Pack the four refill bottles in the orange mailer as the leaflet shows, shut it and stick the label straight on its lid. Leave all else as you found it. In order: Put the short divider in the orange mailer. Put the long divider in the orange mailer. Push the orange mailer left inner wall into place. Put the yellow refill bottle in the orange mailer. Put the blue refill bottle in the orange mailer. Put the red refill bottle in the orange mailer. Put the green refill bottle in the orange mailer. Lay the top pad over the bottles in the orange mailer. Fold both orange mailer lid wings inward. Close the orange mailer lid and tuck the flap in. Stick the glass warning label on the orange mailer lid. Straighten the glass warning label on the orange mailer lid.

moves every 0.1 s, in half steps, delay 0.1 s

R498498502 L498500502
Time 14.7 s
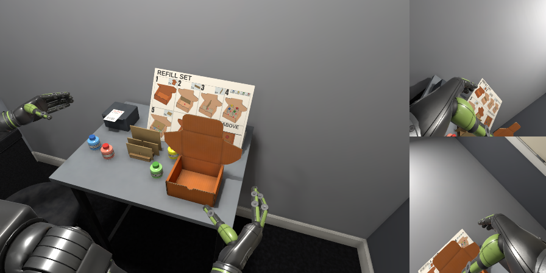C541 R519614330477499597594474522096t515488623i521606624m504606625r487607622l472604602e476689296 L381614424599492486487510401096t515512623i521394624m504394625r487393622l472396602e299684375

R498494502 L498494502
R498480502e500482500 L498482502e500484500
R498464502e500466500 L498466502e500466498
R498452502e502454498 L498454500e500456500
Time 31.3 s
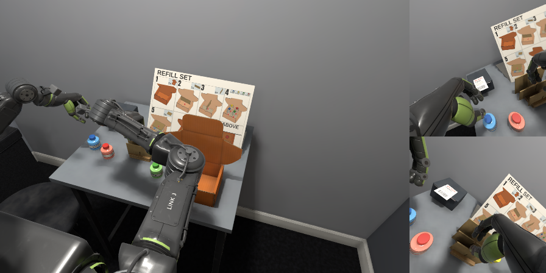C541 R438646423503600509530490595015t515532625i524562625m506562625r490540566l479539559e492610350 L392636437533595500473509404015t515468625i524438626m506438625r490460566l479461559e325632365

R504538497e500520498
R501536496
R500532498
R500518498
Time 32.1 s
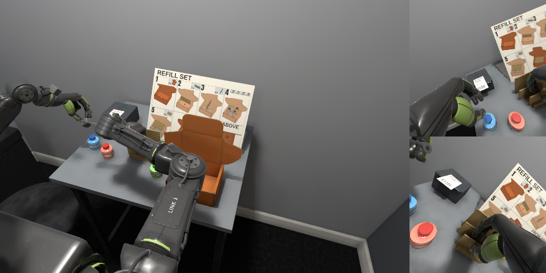C541 R439658423503599509530490595015t515532625i524562625m506561625r490540566l479539559e493615349 L392636437533595500473509404015t515468625i524438626m506438625r490460566l479461559e325631365

Rt500506500i500495500m500496500
Rt500504500i500495500m500496500
Rt500503500i500495500m500496500
Rt500504500i500495500m500496500
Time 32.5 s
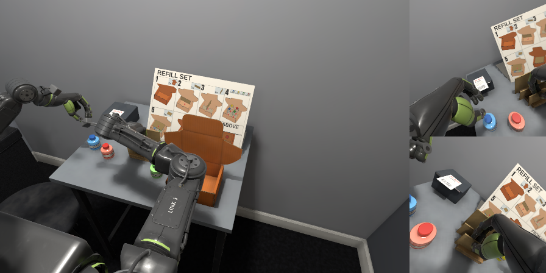C541 R439657423503599510530490595002t515539624i524556625m506556625r490540566l479539559e493615349 L392636437533595500473509404015t515468625i524438626m506438625r490460566l479461559e325631365

Rt500499500i500498500m500496500
Rt500504498i499498499m500499499
Rt501511496i498496498m500497498r500500498l500500498
Rt502518493i498493497m500495497r500500497
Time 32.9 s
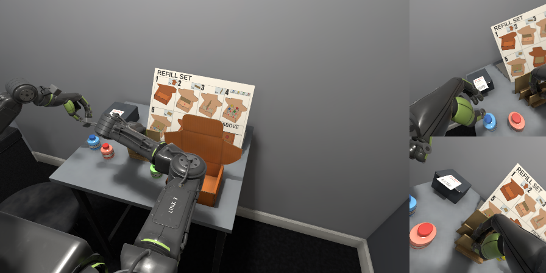C541 R439657423503599510530490595000t515538624i524554625m506554625r490540566l479539559e493615349 L392636437533595500473509404015t515468625i524438626m506438625r490460566l479461559e325631365

Rl501500497
Ri498492497m500494497r500500497
Ri498492497r500500497l501501498
Rl500500498
Rm499494497r500500497l500500498
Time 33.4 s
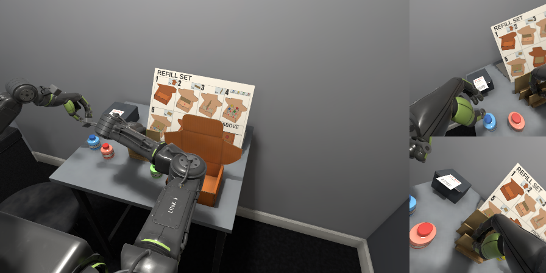C541 R439657423503599510530490595000t515541624i523554625m507554624r490540561l479540556e493615349 L392636437533595500473509404015t515468625i524438626m506438625r490460566l479461559e325631365

R501498496
R501482496r500501497l500501498
R502458498
R502430498
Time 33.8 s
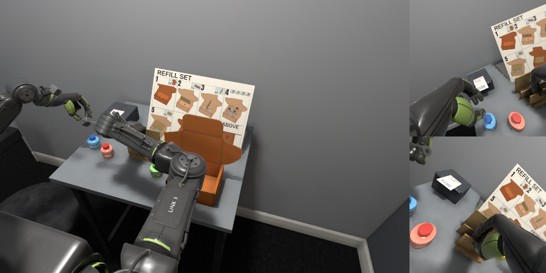C541 R439655423503600509530490595000t515541624i523554625m506554624r490541559l479540553e493615349 L392636437533595500473509404015t515468625i524438626m506438625r490460566l479461559e325631365

R501414492500498500500r500501498l500501498 L505498495
R506414473498488500500e523454497 L523504493502500500500
R515426450498476500500 L546514490504500499500
R527442435500468500500t501515494r499501499 L570522487506500499500
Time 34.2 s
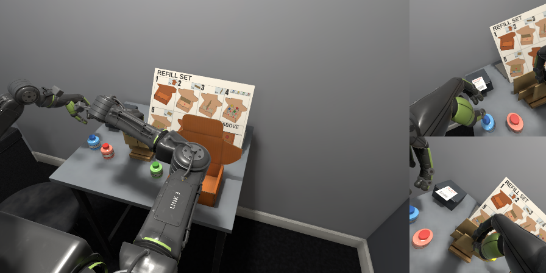C541 R439639419503600509524491597000t515541624i523554625m506554624r490542556l478542551e495607350 L395637436533594500473510404015t515468625i524438626m506438625r490460566l479461559e326632366

R536458428500464500500 L585528485508500499500
R545470431500464502500 L591532484508500497500
R555480437500462502500 L591534484508500497500
R562488442500462500500 L589532484508500497500
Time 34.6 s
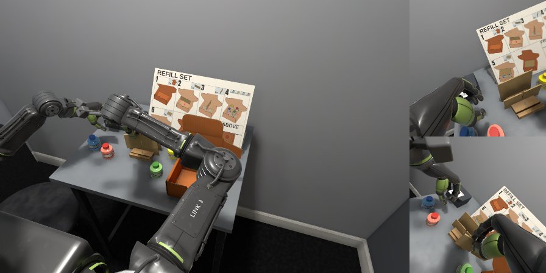C541 R447631405500600510499490600000t515541624i523554625m506554624r490542556l478542551e512604343 L413644434534594505473515405015t515468625i524438626m506438625r490460566l479461559e334638368

R570492445498462500500e585506435 L583528485508500499500
R576496448498462500500 L566522487506500499500
R577496450500462500500 L548516490504500499500
R579498452500462502500 L525508493
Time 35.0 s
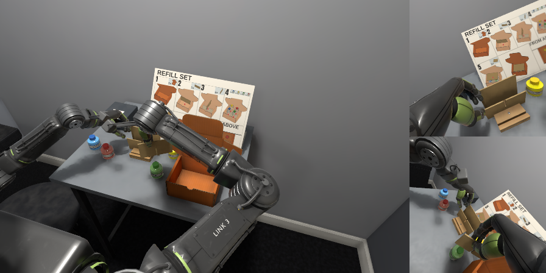C541 R462629393498600509471491595000t515541624i523554625m506554624r490542556l478542551e530606329 L429650431535593510474520406015t515468625i524438626m506438625r490460566l479461559e345643369

R579498454500464502500
R580498456500464500500
R580498460498462500500
R584498463498462500500
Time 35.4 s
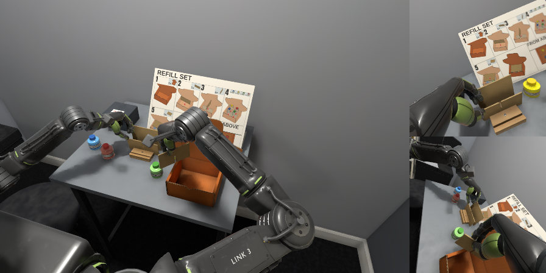C541 R479629384495600508446491584000t515541624i523554625m506554624r490542556l478542551e543610311 L431651431535593510474520406015t515468625i524438626m506438625r490460566l479461559e347645369

R583498467500462500500
R585498469500462500500
R585498469500462500500
R585498471500462500500
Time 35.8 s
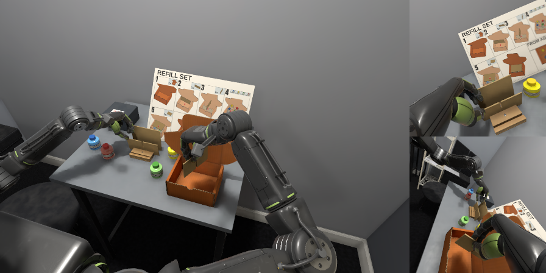C541 R498629377493600506425491565000t515541624i523554625m506554624r490542556l478542551e549611298 L431651431535593510474520406015t515468625i524438626m506438625r490460566l479461559e347645369

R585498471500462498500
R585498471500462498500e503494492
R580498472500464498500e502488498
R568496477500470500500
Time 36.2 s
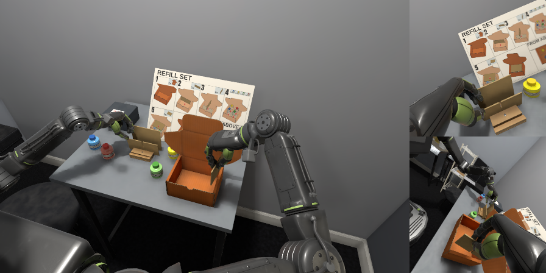C541 R516629370491600504410490542000t515541624i523554625m506554624r490542556l478542551e550611293 L431651431535593510474520406015t515468625i524438626m506438625r490460566l479461559e347645369

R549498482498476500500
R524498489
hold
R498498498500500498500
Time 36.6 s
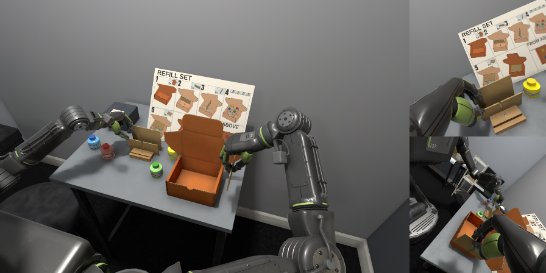C541 R525629367491600502405490530000t515541624i523554625m506554624r490542556l478542551e550610294 L431651431535593510474520406015t515468625i524438626m506438625r490460566l479461559e347645369

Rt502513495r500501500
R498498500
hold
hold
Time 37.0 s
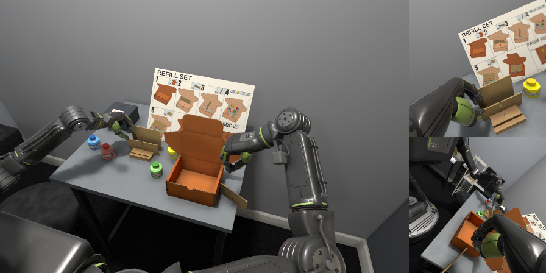C541 R525629367491600502405491529000t515545622i523552625m506552624r490543556l478542551e550610294 L431651431535593510474520406015t515468625i524438626m506438625r490460566l479461559e347645369

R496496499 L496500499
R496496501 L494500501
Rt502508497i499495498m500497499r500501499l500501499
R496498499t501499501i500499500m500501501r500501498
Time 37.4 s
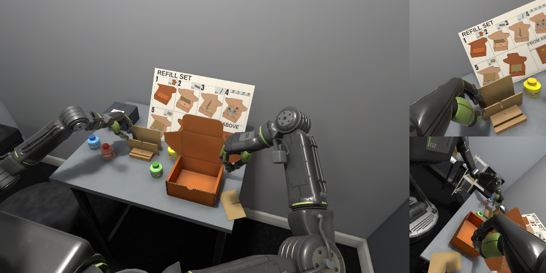C541 R525629368491600502405491530000t515545622i523552625m506552624r490543556l478542551e550610294 L431651431535593510474520406015t515468625i524438626m506438625r490460566l479461559e347645369

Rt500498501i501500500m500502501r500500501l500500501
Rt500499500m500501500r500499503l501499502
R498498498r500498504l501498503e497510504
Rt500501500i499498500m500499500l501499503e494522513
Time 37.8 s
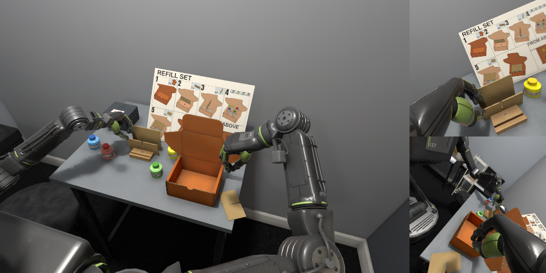C541 R525629368491600502405491530000t515543623i524553625m506554624r490543557l478542552e550610294 L431651431535593510474520406015t515468625i524438626m506438625r490460566l479461559e347645369

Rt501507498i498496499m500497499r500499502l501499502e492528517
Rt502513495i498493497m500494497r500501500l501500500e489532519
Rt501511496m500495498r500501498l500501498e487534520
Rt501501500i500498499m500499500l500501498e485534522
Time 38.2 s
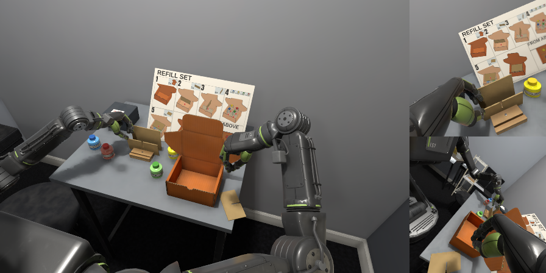C541 R525629368491600503405491530000t515545623i523552625m506552624r490542559l479541554e548616297 L431651431535593510474520406015t515468625i524438626m506438625r490460566l479461559e347645369

Rt500499501i500499500m500500501e482534526
Rr500500501l500499501e482530528
R501502494502504502500t500499500i499500500m500501500r500499501
R508508487509514507500t500494500i500505500m500506500r500500502l501499503
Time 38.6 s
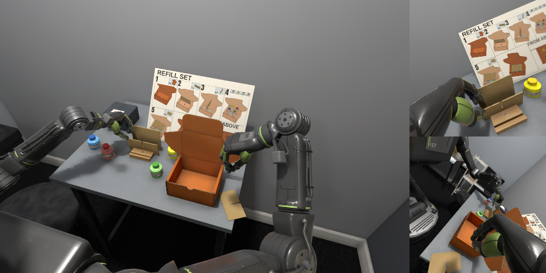C541 R525629368491600503405491530000t515543624i524552625m506553625r490542558l478541552e545623302 L431651431535593510474520406015t515468625i524438626m506438625r490460566l479461559e347645369

R513512480513524512500t500486501i501511501m500512501r500497504l500499503
R515512476516530516500t500484501i500514500m500513501r500498507l500499503
R517514476518530517500r500499506
R517516478516530516500l500500502
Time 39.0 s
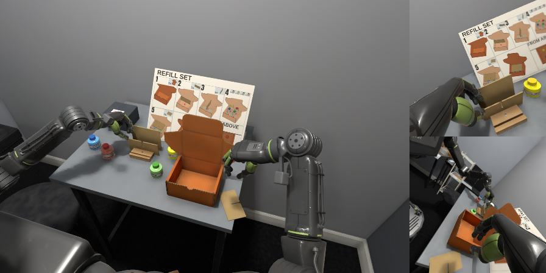C541 R528632364483597515413478545020t515530625i524564626m506565626r490540564l478539556e547628289 L431651431535593510473520406015t515468625i524438626m506438625r490460566l479461559e347645369

R515516478516530516500
R513516478516530516500l501500502
R513516476518530517500
R513518476516530516500
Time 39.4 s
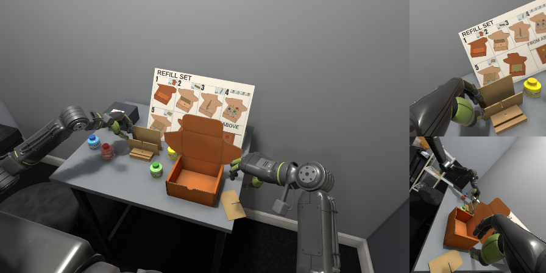C541 R531635360477592532429462559026t515526625i523567625m506567626r490540566l478539558e548631270 L431651431535593510474520406015t515468625i524438626m506438625r490460566l479461559e347645369

R515520476516530516500l500500501
R515520478516530516500
R513520478516530516500
R513520476516530516500
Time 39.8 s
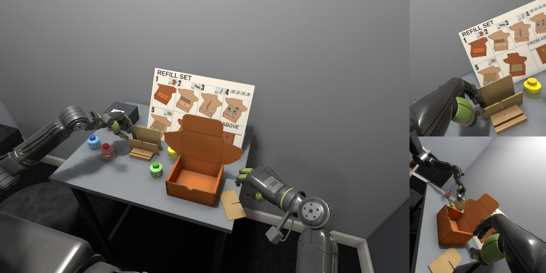C541 R534639356475584548449446567026t515526625i523567625m506567626r490540566l479539559e541640255 L431651431535593510474520406015t515468625i524438626m506438625r490460566l479461559e347645369

R512522473518530517500
R512526473520528515500
R512532473522528513500
R510538473523526511500
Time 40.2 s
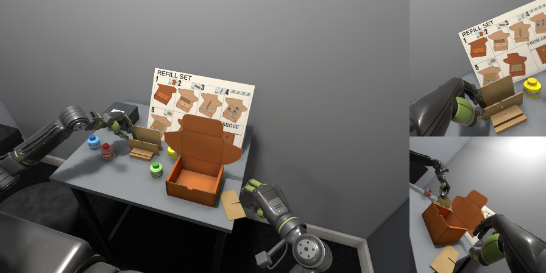C541 R538644352478573565471431566026t515526625i523567625m506567626r490540566l479539559e527655247 L431651431535593510474520406015t515468625i524438626m506438625r490460566l479461559e347645369

R508542473525524509500
R508548473529522510500
R507554475531520508500
R505558476533516506500
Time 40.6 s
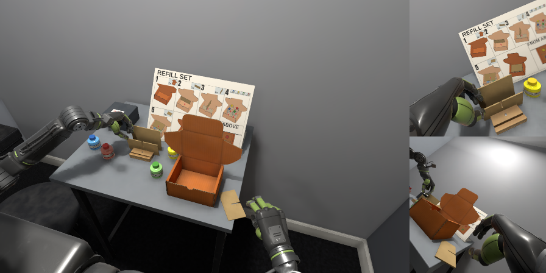C541 R540654346486556582488417555026t515526625i523567625m506567626r490540566l479539559e506669244 L431651431535593510474520406015t515468625i524438626m506438625r490460566l479461559e347645369

R503558480533510506500
R498556486535504507500e447526537
R497552494535496507500e475514533
R496546499535490507500e498512544
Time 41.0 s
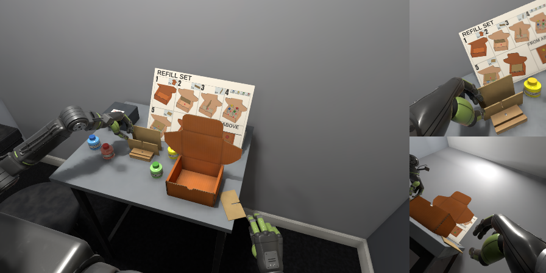C541 R541665343489532594495405532026t515526625i523567625m506567626r490540566l479539559e488678251 L431651431535593510474520406015t515468625i524438626m506438625r490460566l479461559e347645369

R493538505531484506500
R491532507528482504500
R493520505520486503500
R497508504
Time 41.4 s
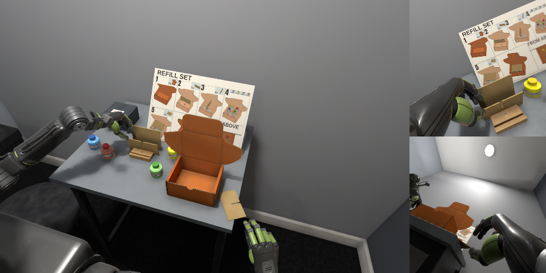C541 R539673344477509597497400509026t515526625i523567625m506567626r490540566l479539559e490680261 L431651431535593510474520406015t515468625i524438626m506438625r490460566l479461559e347645369

R498500500
hold
hold
hold
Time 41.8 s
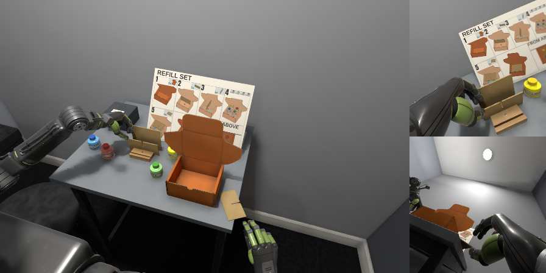C541 R539673344476508597497400507026t515526625i523567625m506567626r490540566l479539559e491680264 L431651431535593510474520406015t515468625i524438626m506438625r490460566l479461559e347645369

R494498513502500500500t500501500m500499500
R490498527504500501500t500506499i500498500m500497499
R488498533t500503500i500497500m500497500
R488498529502500500500t500507499m500497499r500500499
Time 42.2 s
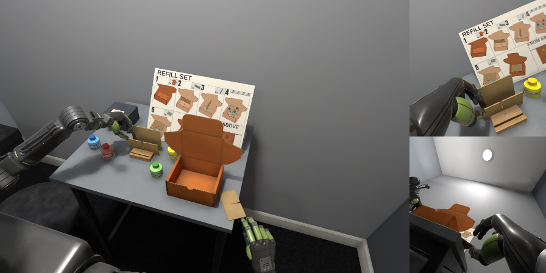C541 R538673348476506597498400506022t515529624i523566625m506565625r490540566l479539559e490680266 L431651431535593510474520406015t515468625i524438626m506438625r490460566l479461559e347645369

R491498523t500500501i500498500m500499500r500499500
R493500521t500504499i500498499m500498499r500500499
R493498521t500498500i500499500m500500501r500500501
R493498519
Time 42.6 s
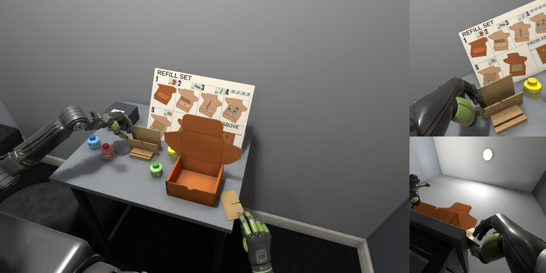C541 R536673354476505597498400505016t515532624i523563625m506563625r490540565l479539559e490680270 L431651431535593510474520406015t515468625i524438626m506438625r490460566l479461559e347645369

R497498510
hold
Rm500500499
Rt500504500i500495500m500494499
hold
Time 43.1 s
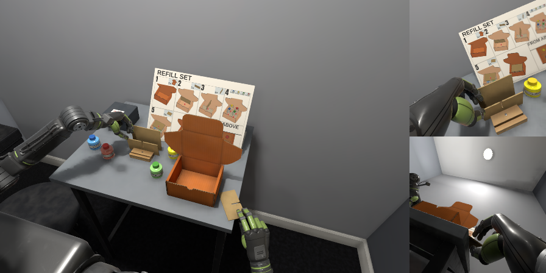C541 R536673356476505597498400505018t515530624i523563625m506563625r490540566l479539559e490680271 L431651431535593510474520406015t515468625i524438626m506438625r490460566l479461559e347645369

R498498500t500504500i500495500m500495500
Rt500504500i500495500m500495500
Rt500504500i500495500m500496500
Ri500495500m500495500
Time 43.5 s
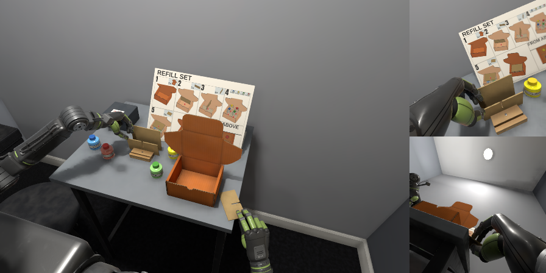C541 R535673356476505597498400505007t515535624i524557626m506556625r490540566l479539559e490680271 L431651431535593510474520406015t515468625i524438626m506438625r490460566l479461559e347645369

Rt500504500i500494500m500495500
Rt500504500
Rt500504499i499498499m500499499r500500499
Rt501512495i498495497m500496497r500500497l500500498
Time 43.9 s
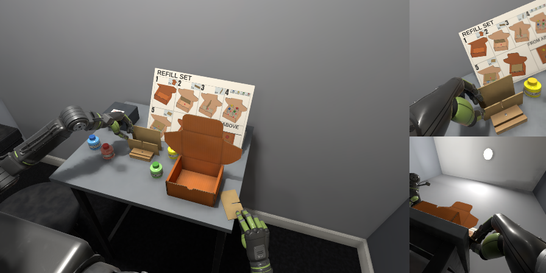C541 R535673356476505597498400505000t515537625i524552626m506552626r490540566l479539559e490680271 L431651431535593510474520406015t515468625i524438626m506438625r490460566l479461559e347645369

Rt502520491i497492495m499492494
Rt502520491i498490495m499491495r500500497l501500497
Rm499491495r500500497
Rt502519493i498489496r500500497l501501498
Rr500500497l501501498
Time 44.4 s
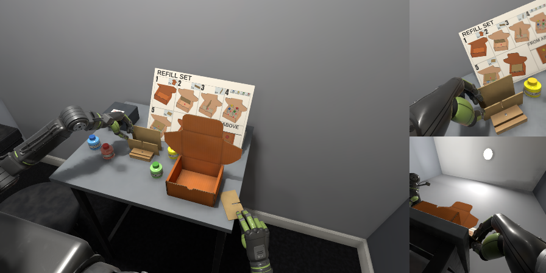C541 R535673356476505597498400505000t515540623i524552625m506552624r490540562l479539556e490680271 L431651431535593510474520406015t515468625i524438626m506438625r490460566l479461559e347645369

Ri497490496r500500497l500500498
Rl500500498
R503490496r500501497l500500498
R507476493
R507462491l500501498
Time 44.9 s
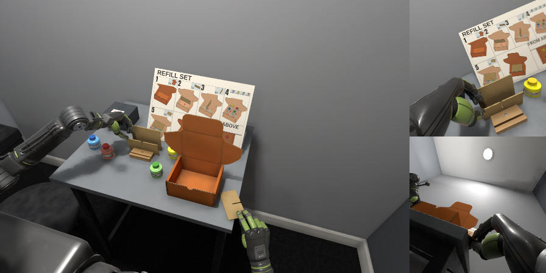C541 R536672356476505597498400505000t515540624i523552625m506552624r490541558l479540553e490680271 L431651431535593510474520406015t515468625i524438626m506438625r490460566l479461559e347645369

R505450491e504498482
R509440491496498503500t503519492r499501499
R517428490488496511500
R521424493484494516500
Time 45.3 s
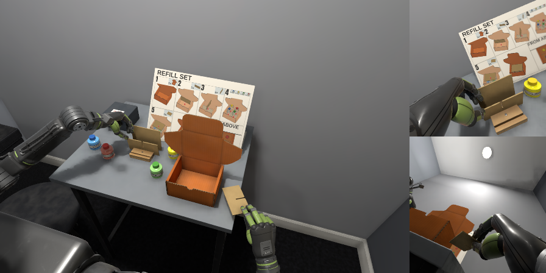C541 R538661354475508596500400508000t515540624i523552625m506552624r490541557l478541551e491680268 L431651431535593510474520406015t515468625i524438626m506438625r490460566l479461559e347645369

R521428497477494519500m499491496r500501499l500501499
R512434500475492523500
R502442502474492525500e545474448
R491452507473492525500 L500486498
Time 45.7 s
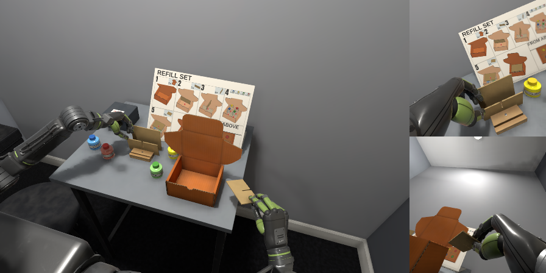C541 R541647354467520592514404525000t515540624i523552625m507553625r490542556l478542551e498677260 L431651431535593510474520406015t515468625i524438626m506438625r490460566l479461559e347645369

R483460510473492525500 L501462496
R483472510479494519500e528480473 L501458496
R489486505e497504508 L498476498
Re473522535
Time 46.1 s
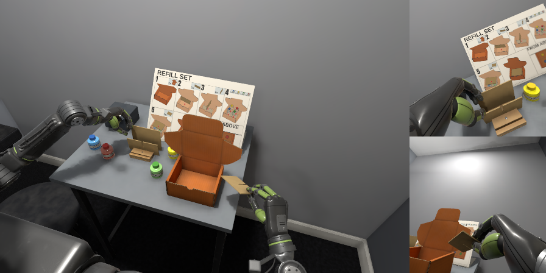C541 R538641355459530586526413542000t515540624i523552625m507553625r490542556l478542551e508671250 L431645431535593510474520406015t515468625i524438626m506438625r490460566l479461559e348643371

Re466528546
R490494503493498505500e480516530 L509484491t500501500i500499500m500498500
R476484511482494516500 L532460472498504500500
R463480517475492521500 L552442457496506499500
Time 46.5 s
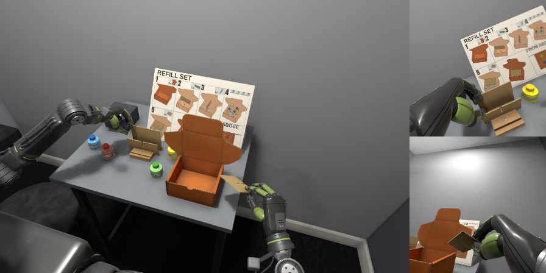C541 R537640356457532585529416546000t515540624i523552625m507553625r490542556l478542551e502675257 L433643429535593510473520406016t515469625i524438626m506437625r490460566l479461559e349642372

R457482518473492523500 L559440447496506499500
R455484522473492525500 L562442446494506499500
R450486526473492525500 L562444446494506499500
R448490527473492525500 L564448446494506499500
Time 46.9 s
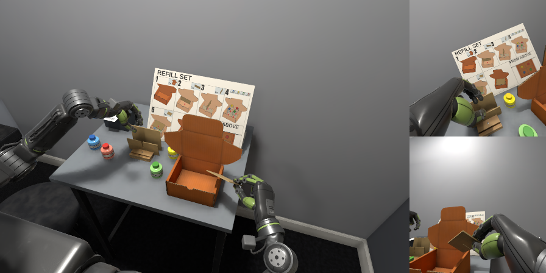C541 R527637361446539574538433563000t515540624i523552625m507553625r490542556l478542551e511669251 L446630418536593504469517406017t515469625i524437626m506436625r490460566l479461559e360637377

R446492527473492525500 L566456442494506499500
R446492529473492525500 L568462441496508499500e563470510
R445492531473492525500 L569470439496508499500e553462511
R445494531473492525500 L571480439494506499500e541448513
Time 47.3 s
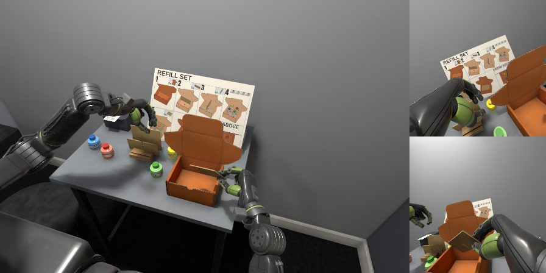C541 R516636366434543562544455578000t515540624i523552625m507553625r490542556l478542551e523660250 L461622406537593499464513408017t515469625i524437626m506436625r490460566l479461559e374631380

R447494531473492525500 L573488437494506497500e535440513
R451492534473492525500 L571494437494508497500e537448507
R453492534473490525500 L567498438494506499500
R455492532473492523500 L559498447496506499500
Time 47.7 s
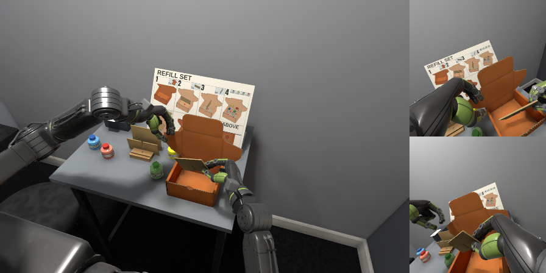C541 R505635373423541549545481587000t515540624i523552625m507553625r490542556l478542551e532654258 L477620392537593494460510409017t515469625i524437626m506436625r490460566l479461559e383619382

R462490529475492521500 L546496460
R471492520482494516500 L526496475498502498500
R485494508t502518492m499490494r500501500 L508496489
hold
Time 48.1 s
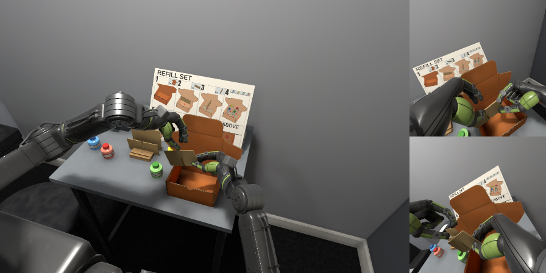C541 R498634378416537538542501591000t515540624i523552625m507553625r490542556l478542551e536652270 L486620385537592491458508410017t515469625i524437626m506436625r490460566l479461559e393617380

hold
hold
R498498500 L501512496496492501500
L501524492494484501500e506496499
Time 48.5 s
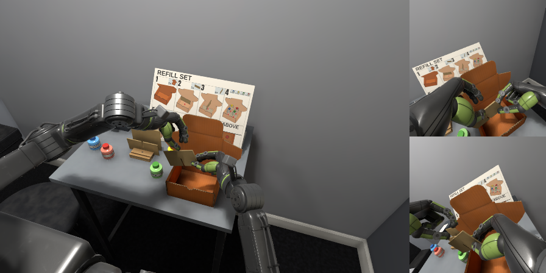C541 R498634378416537539542501591000t515540623i523552625m507552624r490543556l478542551e536652270 L486620385538592491458508409017t515469625i524437626m506436625r490460566l479461559e393618380

L505530491496486501500e500490502
L505524493e498494502
L503514496
L500504498
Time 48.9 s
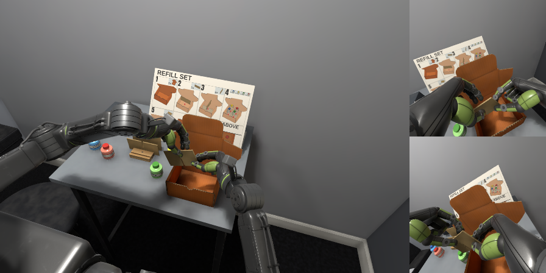C541 R498634378416537539542501591000t515540623i523552625m507552624r490543556l478542551e536652270 L488626383537592491465505406017t515469625i524437626m506436625r490460566l479461559e394617380

hold
Lt500494500i500506500m500505500
hold
Lt500494500i500506500m500505500
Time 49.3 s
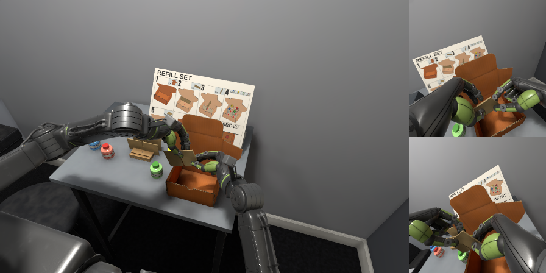C541 R498634378416537539542501591000t515540623i523552625m507552624r490543556l478542551e536652270 L488626383537592491465505406013t515467625i524440626m506438625r490460566l479461559e394617380

Lt500494500i500506500m500505500
Lt500495500i500506500m500505500
Lt500495500i500506500m500505500
Lt500499499i499502499m500505500
